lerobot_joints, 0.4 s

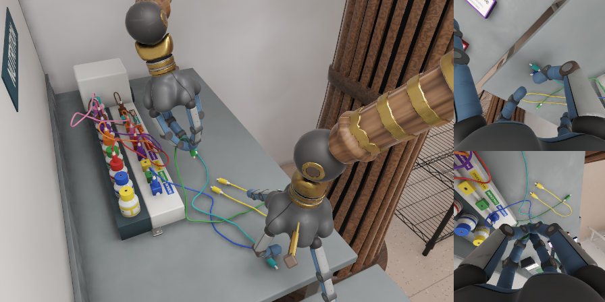R joints 32 50 -95 86 65 -76 -51, 600 13 1054, -15 24 -96, -26 93 27, 0, tips 0 -9 179, 11 1 179, -1 11 178, -9 0 178. L joints 50 78 -144 94 -109 33 55, 527 313 945, -1 -13 -99, 100 -4 0, 26, tips 0 23 163, 146 0 158, -1 -23 163, -144 0 160. Torso joints 709. Base. Camera 861 629 1562, -40 -67 -63, -86 51 1
{"right_j1.pos": 31.7, "right_j2.pos": 50.4, "right_j3.pos": -94.7, "right_j4.pos": 85.9, "right_j5.pos": 65.3, "right_j6.pos": -76.5, "right_j7.pos": -50.7, "right_grip.pos": 0, "right_thumb_x.pos": 0.0, "right_thumb_y.pos": -8.7, "right_thumb_z.pos": 178.6, "right_index_x.pos": 11.2, "right_index_y.pos": 0.5, "right_index_z.pos": 178.9, "right_middle_x.pos": -0.8, "right_middle_y.pos": 10.9, "right_middle_z.pos": 178.4, "right_ring_x.pos": -9.4, "right_ring_y.pos": 0.3, "right_ring_z.pos": 178.5, "left_j1.pos": 49.7, "left_j2.pos": 77.7, "left_j3.pos": -144.1, "left_j4.pos": 94.2, "left_j5.pos": -108.7, "left_j6.pos": 32.6, "left_j7.pos": 55.3, "left_grip.pos": 13, "left_thumb_x.pos": 0.0, "left_thumb_y.pos": 22.9, "left_thumb_z.pos": 162.7, "left_index_x.pos": 145.8, "left_index_y.pos": 0.1, "left_index_z.pos": 157.6, "left_middle_x.pos": -0.6, "left_middle_y.pos": -22.9, "left_middle_z.pos": 162.8, "left_ring_x.pos": -143.6, "left_ring_y.pos": 0.1, "left_ring_z.pos": 159.7, "t1.pos": 708.6, "forward.pos": 0.0, "left.pos": 0.0, "turn_left.pos": 0.0}

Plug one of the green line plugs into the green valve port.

{"right_j1.pos": 28.7, "right_j2.pos": 56.7, "right_j3.pos": -99.3, "right_j4.pos": 78.4, "right_j5.pos": 61.7, "right_j6.pos": -74.5, "right_j7.pos": -71.9, "right_grip.pos": 0, "right_thumb_x.pos": 0.0, "right_thumb_y.pos": 10.2, "right_thumb_z.pos": 166.1, "right_index_x.pos": -16.8, "right_index_y.pos": 0.0, "right_index_z.pos": 159.4, "right_middle_x.pos": 0.2, "right_middle_y.pos": -16.1, "right_middle_z.pos": 159.4, "right_ring_x.pos": 17.6, "right_ring_y.pos": 0.3, "right_ring_z.pos": 159.5, "left_j1.pos": 47.0, "left_j2.pos": 73.0, "left_j3.pos": -140.6, "left_j4.pos": 92.1, "left_j5.pos": -118.2, "left_j6.pos": 43.5, "left_j7.pos": 57.8, "left_grip.pos": 13, "left_thumb_x.pos": 0.0, "left_thumb_y.pos": 23.3, "left_thumb_z.pos": 162.9, "left_index_x.pos": 145.5, "left_index_y.pos": 0.1, "left_index_z.pos": 158.2, "left_middle_x.pos": -0.6, "left_middle_y.pos": -22.8, "left_middle_z.pos": 162.3, "left_ring_x.pos": -147.2, "left_ring_y.pos": 0.1, "left_ring_z.pos": 156.2, "t1.pos": 707.3, "forward.pos": 0.0, "left.pos": 0.0, "turn_left.pos": 0.0}
